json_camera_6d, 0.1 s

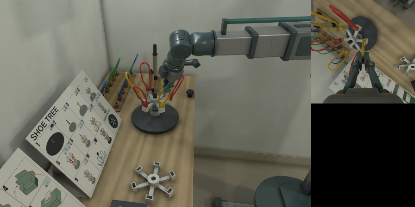R 43 -61 951, -15 55 82, 38 80 -46, 5. Base. Camera 749, -1 -81 -59
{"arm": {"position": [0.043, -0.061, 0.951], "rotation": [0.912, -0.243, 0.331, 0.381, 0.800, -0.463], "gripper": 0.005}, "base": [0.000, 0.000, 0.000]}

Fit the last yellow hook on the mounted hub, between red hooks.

{"arm": {"position": [0.043, -0.061, 0.951], "rotation": [0.912, -0.246, 0.328, 0.381, 0.804, -0.456], "gripper": 0.023}, "base": [0.000, 0.000, 0.000]}
